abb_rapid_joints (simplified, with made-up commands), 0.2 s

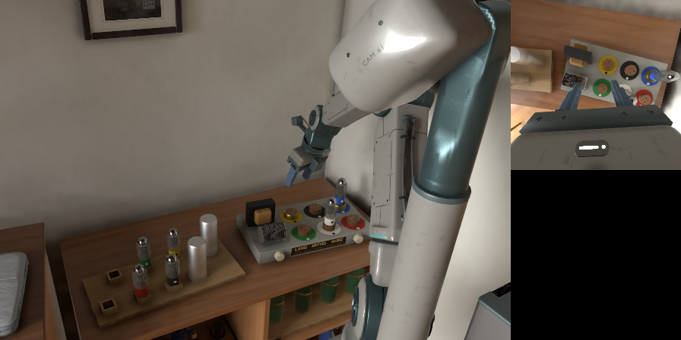R joints 39 34 20 96 0 33 -34, 626 -206 225, 35 6 -93, 17 -98 1, 57. Torso joints 495. Base. Camera -322 501 921, 74 -45 -50, -50 -87 3
MoveAbsJ [38.9,34.2,20.3,96.2,-0.2,33.3,-33.6], v10, fine, tool0;
g_MoveTo 56.8;
Set_torso [494.9];
Set_base [0.0,0.0,0.0];

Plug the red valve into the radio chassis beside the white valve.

MoveAbsJ [35.4,32.1,21.5,101.6,-0.6,30.1,-32.7], v300, fine, tool0;
Set_base [-0.1,0.0,0.0];
